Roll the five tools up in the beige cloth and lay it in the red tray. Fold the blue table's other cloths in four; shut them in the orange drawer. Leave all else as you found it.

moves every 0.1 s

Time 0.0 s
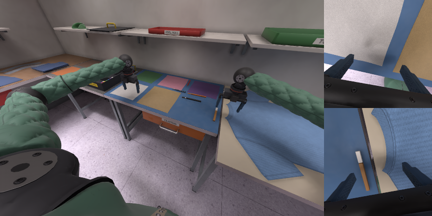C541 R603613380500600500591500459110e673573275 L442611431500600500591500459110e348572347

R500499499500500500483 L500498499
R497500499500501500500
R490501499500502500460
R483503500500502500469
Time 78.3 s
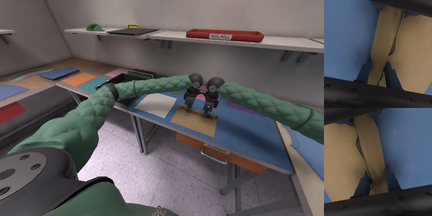C541 R571625377501600501545498589032e661578290 L546625389500600502455502411031e421586385

R499496498509500496500 L501495498508500495500
R499496498509500495500 L501495498509500495500
R499495498511499495500 L500494498511500494500
R499495499512499495500 L501494499512500494500
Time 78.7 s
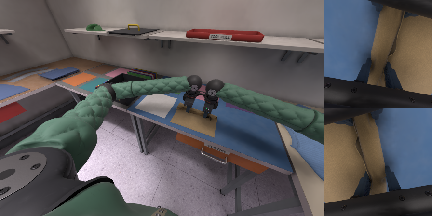C541 R571624377508599515545483588032e663576288 L546623389507599515455516412031e418586384

R499494498513500494500 L501494499513500493500
R499494498513500493500 L501494498513500493500
R499494498513499493500 L500494498514500493500
R499495498514499493500 L500494498514500492500
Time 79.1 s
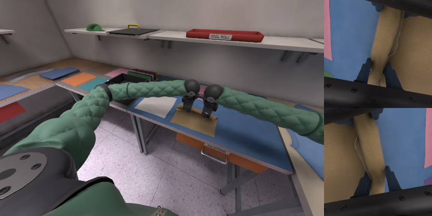C541 R571622377517593533542463583032e665575287 L546621389516593533458537417031e414586383

R499495497514499493500 L500495498514500492500
R499495497514500493500e501499499 L500495498514500492500e491504496
R499495497514500493500 L500495498515500492500e491504496
R498495497514499493500 L499495497515500493500e493506496
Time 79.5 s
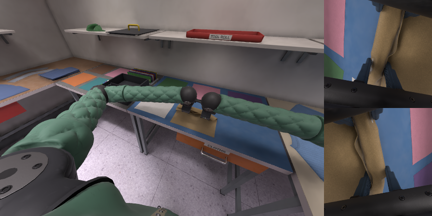C541 R571620376526582551537443573032e665575286 L546620389526582551463557427031e409587382

R498497496514499493500 L499496497515500493500e492507496
R499497497514500493500 L500496497514499493500
R499497497513500493500 L500496497513500493500
R499497497512499494500 L500497497512500493500
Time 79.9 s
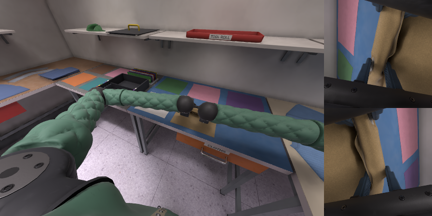C541 R570619376534567566531426560032e665576286 L545619388533567566469574440031e406590380

R499497497511499494500 L500497497511500494500
R499497497510500495500 L500496497510500494500
R499498497509500495500 L500497498509500495500
R499498498507500496500 L500497498508500496500
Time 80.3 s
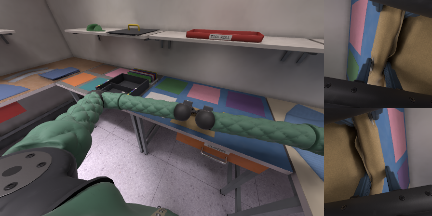C541 R570619375538554575524416548032e665578286 L545618387538554575475584452031e404593378

R500499498504500498500 L500498498505500497500
hold
hold
R500499499
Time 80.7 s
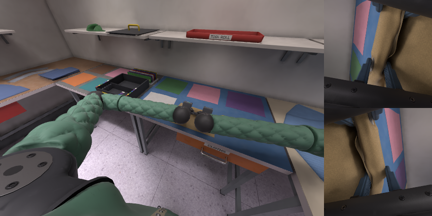C541 R570619375539550577523413545032e664578287 L545618387539550577477587455031e403595378

hold
hold
hold
hold
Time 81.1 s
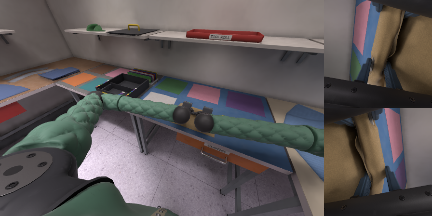C541 R570619375539550577523414545032e664578287 L545618387539550577477586455031e403595378

hold
hold
hold
hold
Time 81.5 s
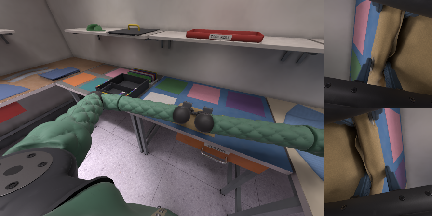C541 R570619375539550577523414545032e664578287 L545618387539550577477587455031e403595378

hold
hold
hold
hold
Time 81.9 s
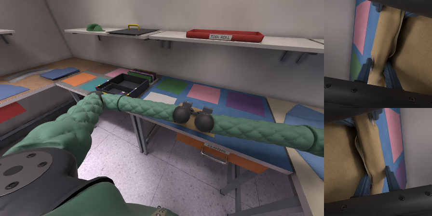C541 R570619375539550577523414545032e664578287 L545618387539550577477586455031e403594378

hold
hold
hold
hold
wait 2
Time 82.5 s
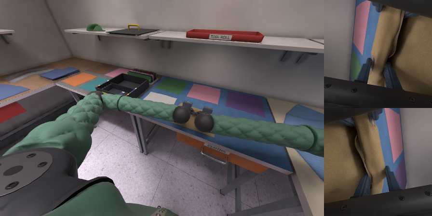C541 R570619375539550577523414545032e664578287 L545618387539550577477586455031e403594378

hold
hold
hold
hold
hold
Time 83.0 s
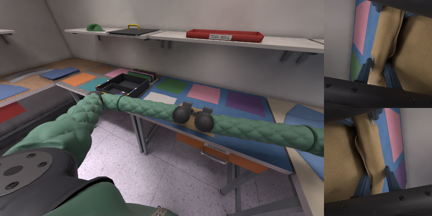C541 R570619375539550577523414545032e664578287 L545618387539550577477586455031e403594378

hold
hold
hold
hold
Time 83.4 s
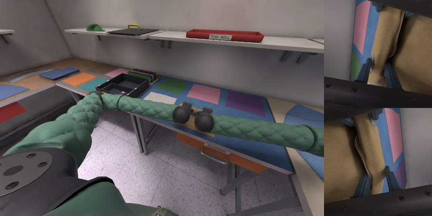C541 R570619375539550577523414545032e664578287 L545618387539550577477586455031e403594378

hold
hold
hold
hold
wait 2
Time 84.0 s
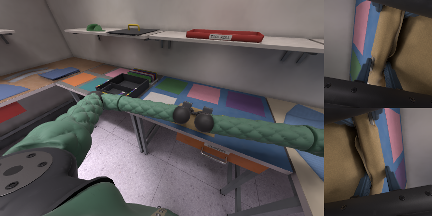C541 R570619375539550577523414545032e664578287 L545618387539550577477586455031e403594378

hold
hold
hold
hold
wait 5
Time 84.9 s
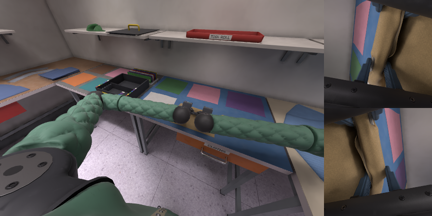C541 R570619375539550577523414545032e664578287 L545618387539550577477586455031e403594378

hold
hold
hold
hold
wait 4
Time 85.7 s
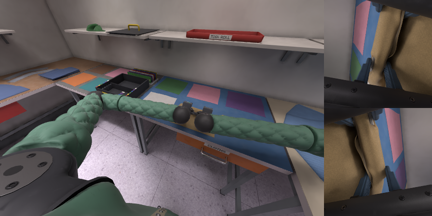C541 R570619375539550577523414545032e664578287 L545618387539550577477586455031e403595378

hold
hold
hold
hold
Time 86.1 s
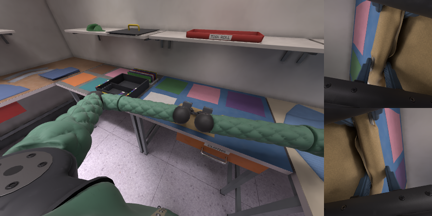C541 R570619375539550577523414545032e664578287 L545618387539550577477586455031e403594378

hold
hold
hold
hold
hold
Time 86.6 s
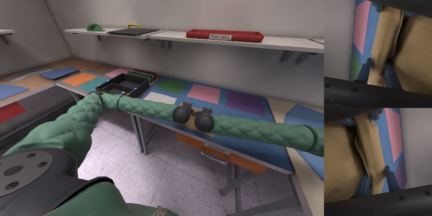C541 R570619375539550577523414545032e664578287 L545618387539550577477586455031e403594378

hold
hold
hold
hold
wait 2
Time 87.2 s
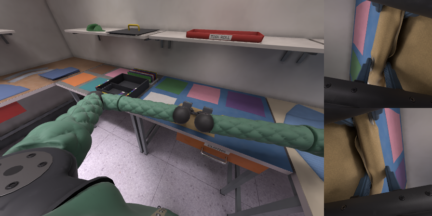C541 R570619375539550577523414545032e664578287 L545618387539550577477587455031e403594378

hold
hold
hold
hold
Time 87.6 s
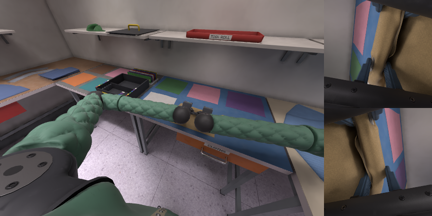C541 R570619375539550577523414545032e664578287 L545618387539550577477586455031e403594378

hold
hold
hold
hold
hold
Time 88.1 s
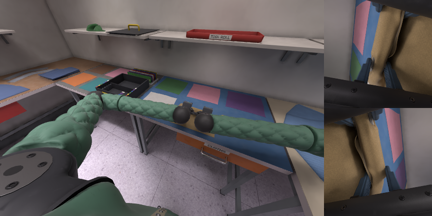C541 R570619375539550577523414545032e664578287 L545618387539550577477586455031e403594378

hold
hold
hold
hold
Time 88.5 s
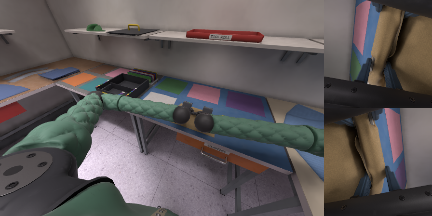C541 R570619375539550577523414545032e664578287 L545618387539550577477586455031e403594378

hold
hold
hold
hold
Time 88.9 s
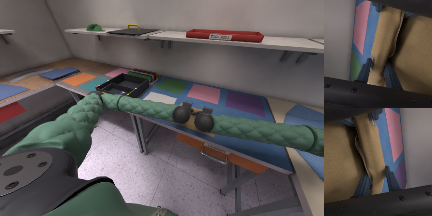C541 R570619375539550577523414545032e664578287 L545618387539550577477586455031e403594378

hold
hold
hold
hold
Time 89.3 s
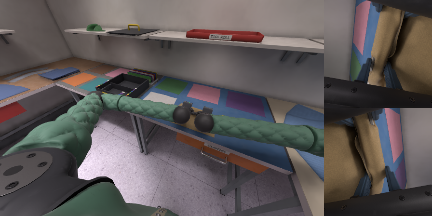C541 R570619375539550577523414545032e664578287 L545618387539550577477586455031e403595378

hold
hold
hold
R500499499500499500510
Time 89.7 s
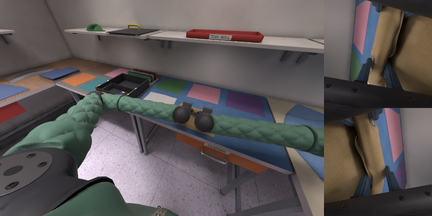C541 R570619375539550577523414545032e664578287 L545618387539550577477586455031e403594378

R500499499500499500505
hold
hold
hold
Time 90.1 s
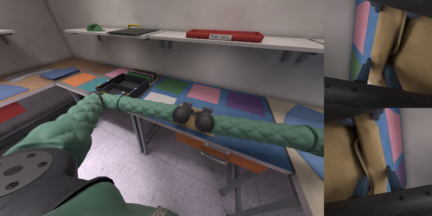C541 R570619375538550578523413545038e665578286 L545618387539550577477586455031e403595378

R501498499500501500497
hold
R500499499500500500500
R500499499500500500506
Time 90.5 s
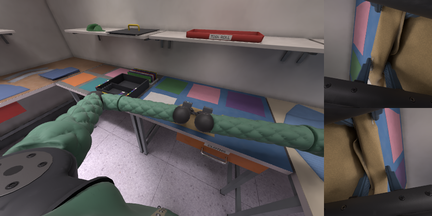C541 R570619375539550577523414545036e664578286 L545618387539550577477587455031e403595378

hold
R500498499
R500498499
R500497498
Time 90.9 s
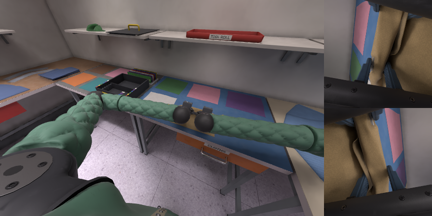C541 R570619375539550577523414545042e664578287 L545618387539550577478587455030e403595378

R499496495e501497500
R497493492499500500503
R494491488498500501500
R494491487496500502503
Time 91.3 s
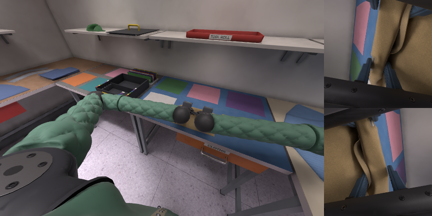C541 R568616372539552576523414546045e664577287 L545618387539550577478587455030e403595378

R496492491492500504500
R498494496488500506503
R500496498486500507500
R501497499485500508504e504494497
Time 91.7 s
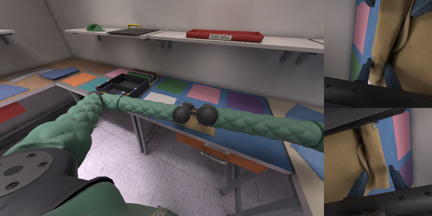C541 R567614370534565567529424559051e665575287 L545618387539550577477587455030e403595378

R501496499485500508500
R500495499484500508503
R500496499484500508500
R500496500485500508500 L500498499500500500505
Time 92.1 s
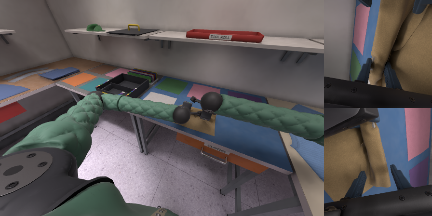C541 R567613370526583550537444574058e665573287 L545618387539550577477587455030e403595378

R501497500485500508500
R502498501485500508500
R502499502485500508500
R501499502484500508500
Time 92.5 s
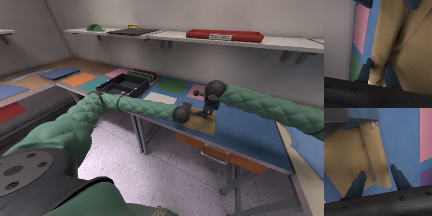C541 R568613371515594530542466584058e665573287 L545618387539550577477586455030e403595378

R501499501485500508500
R501499501485500508500
R501499501485500508500
R501498501484500508500e493503508
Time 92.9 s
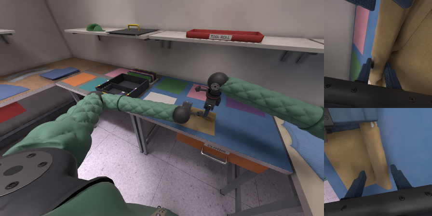C541 R568613372504600508545491589058e663574289 L545618387539550577477586455030e403595378

R502498501484500508500
R502497501485500507500
R501499501485500508500e491505510
R500500501485500508500e492496511
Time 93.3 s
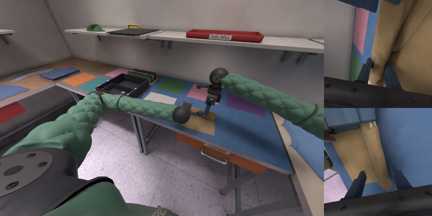C541 R569613373492599485544517588058e661575292 L545618387539550577477586455030e403595378

R501501500485500508500e493489511
R501501500485500508500e493490510
R501501500486500507500e492496510
R501501500488500506500e492496510
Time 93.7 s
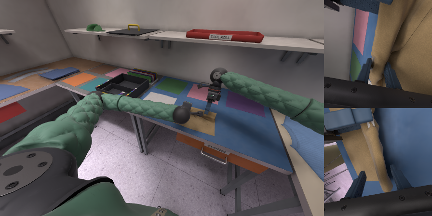C541 R569614373482591464541540582058e659571295 L545618387539550577477586455030e403595378

R501501500491500504500e493495509
R501499499495500503500e494495508
hold
R501499499499500500500
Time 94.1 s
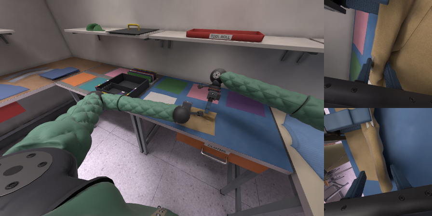C541 R569614373478587456539550578058e658568297 L545618387539550577477586455030e403594377

hold
R500499499500500500500
hold
hold
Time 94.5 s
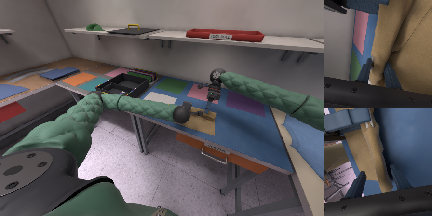C541 R569614373478587455539550577058e657568297 L545618387539550577477586455030e403594377

hold
hold
hold
hold
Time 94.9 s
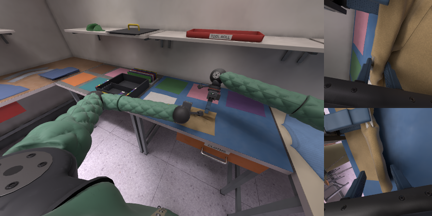C541 R569614373478587455539550577058e657568297 L545618387539550577477586455030e403594378

hold
hold
hold
hold
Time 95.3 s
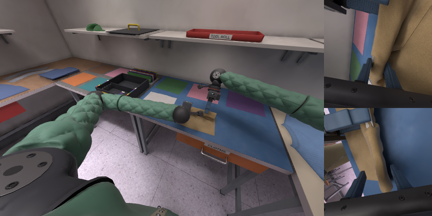C541 R569614373478587455539550577058e657568297 L545618387539550577477586455030e403594378

hold
hold
hold
hold
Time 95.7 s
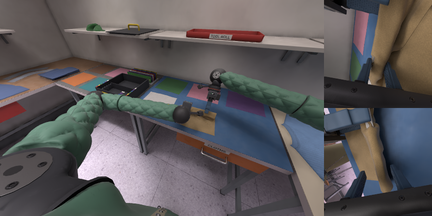C541 R569614373478587455539550577058e657568297 L545618387539550577477586455030e403594378

hold
hold
hold
hold
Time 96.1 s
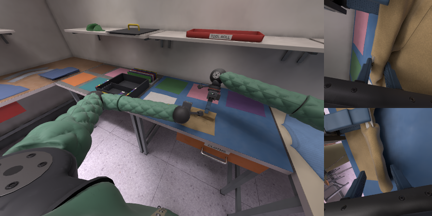C541 R569614373478587455539550577058e657568297 L545618387539550577477586455030e403594378

hold
hold
hold
hold
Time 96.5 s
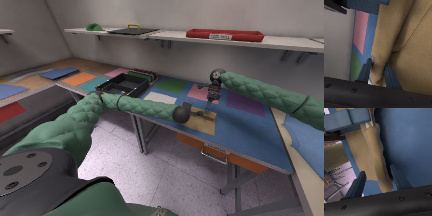C541 R569614373478587455539550577058e657568297 L545618387539550577477586455030e403594378

hold
hold
hold
hold
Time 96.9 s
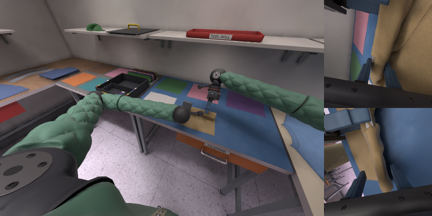C541 R569614373478587455539550577058e657568297 L545618387539550577477586455030e403594378

hold
hold
hold
hold
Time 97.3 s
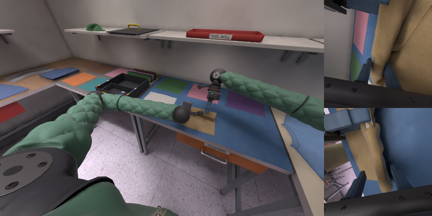C541 R569614373478587455539550577058e657568297 L545618387539550577477586455030e403594378

hold
hold
hold
hold
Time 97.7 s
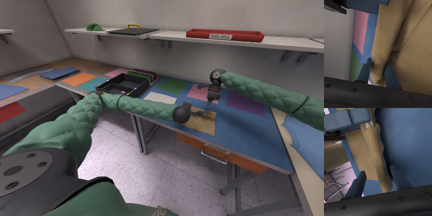C541 R569614373478587455539550577058e657568297 L545618387539550577477586455030e403594378

hold
hold
hold
hold
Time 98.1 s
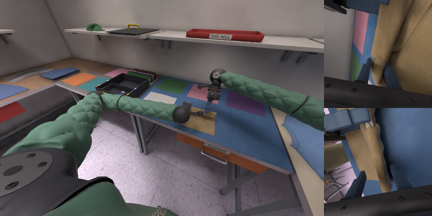C541 R569614373478587455539550577058e657568297 L545618387539550577477586455030e403594378

hold
hold
hold
hold
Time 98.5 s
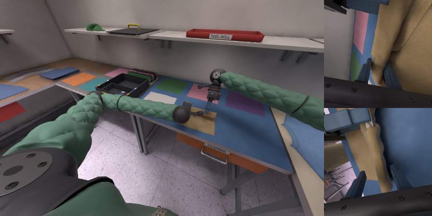C541 R569614373478587455539550577058e657568297 L545618387539550577477586455030e403594378

R500501498501500500497
R500505498502500499500
R500508498502500499497
R500510497502500499500
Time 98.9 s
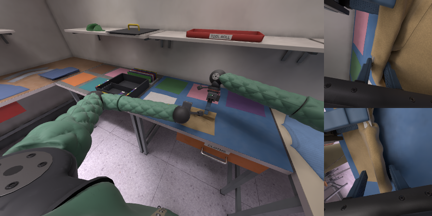C541 R569617373479588457539548578052e658569297 L545618387539550577477586455030e403594378

R499510496502500499497
R498508495502500499500
R499505496502500500497
R499503497
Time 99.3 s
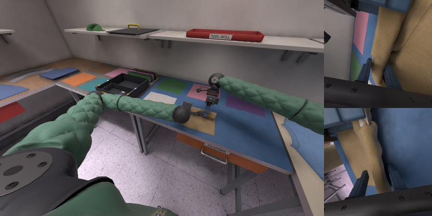C541 R568621372480589459540546580046e658571295 L545618387539550577477586455030e403594378

R500501498501500500497
hold
hold
R500498499500500500497
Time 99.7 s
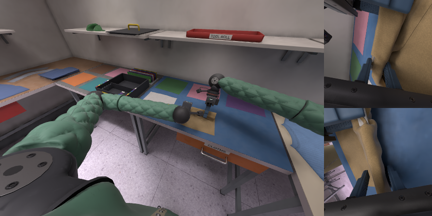C541 R568621371480589460540545580043e659571295 L545618387539550577477586455030e403594378

hold
R500498499500500500497
R500499499
R500499499500500500497
